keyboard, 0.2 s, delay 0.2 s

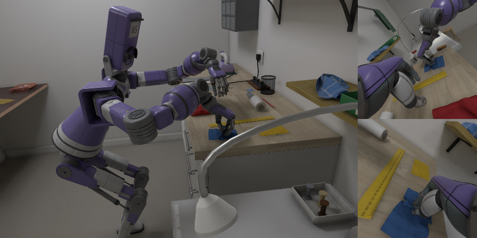R 156 482 929, 0 100 0, 99 -1 -10, 0, tips 14 38 125, 21 48 125, 3 46 125, -12 47 122. L 159 385 1144, 7 97 -23, -27 24 93, 42, tips 15 -18 124, 21 -75 125, 4 -75 125, -12 -76 121. Base. Camera 1368, -3 40 91, 100 8 0

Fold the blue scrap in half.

R> a1 r4
